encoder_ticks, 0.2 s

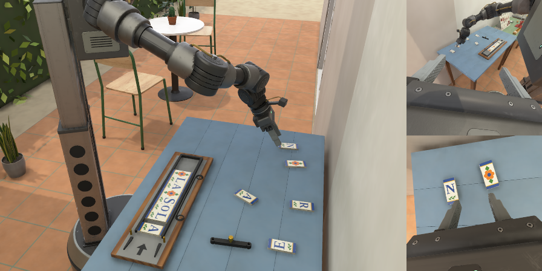R joints 62 44 -85 83 -51 -42 -44, 628 -391 81, 47 -20 -86, -38 -93 0, 56. L joints 19 64 27 140 -64 41 -98, 340 257 495, 16 -93 -33, -98 -11 -17, 110. Torso joints 902. Camera 102 -1443 798, 19 83 -53, 97 -23 0
2757,2553,1083,2988,1472,1572,1543,56,2264,2773,2351,3643,1318,2513,936,110,902

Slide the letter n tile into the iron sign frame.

2774,2460,1080,2846,1501,1605,1490,56,2264,2773,2351,3644,1319,2514,936,110,902
